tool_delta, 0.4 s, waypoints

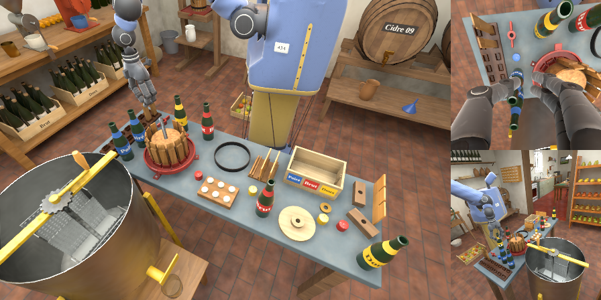R -348 576 799, 1 100 -4, 82 -3 -57, 19, tips 0 -22 177, 15 20 179, -15 20 178. Base. Camera 824, 1 75 66, 100 -1 0

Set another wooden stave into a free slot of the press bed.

R568383537500503482501t500500500i500500500 B500500500
